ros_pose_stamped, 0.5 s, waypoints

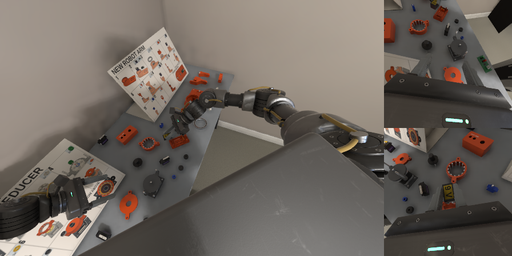R 519 -86 94, 5 77 -63, 100 -6 0, 25. L 360 199 160, 16 -75 -64, -98 -21 0, 74. Base. Camera 115 -32 713, 51 -25 -82, -44 -90 0
right_pose: {position: {x: 0.5195, y: -0.0857, z: 0.0938}, orientation: {x: -0.659, y: -0.619, z: -0.313, w: 0.292}}
right_gripper: {position: 0.0253}
left_pose: {position: {x: 0.3603, y: 0.1985, z: 0.1603}, orientation: {x: 0.705, y: -0.569, z: 0.330, w: 0.265}}
left_gripper: {position: 0.0741}
base: {forward: 0.0000, left: 0.0000, turn_left: 0.000}

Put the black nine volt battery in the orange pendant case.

right_pose: {position: {x: 0.5100, y: -0.1552, z: 0.0690}, orientation: {x: -0.639, y: -0.638, z: -0.304, w: 0.303}}
right_gripper: {position: 0.0014}
left_pose: {position: {x: 0.3603, y: 0.1984, z: 0.1604}, orientation: {x: 0.705, y: -0.569, z: 0.330, w: 0.265}}
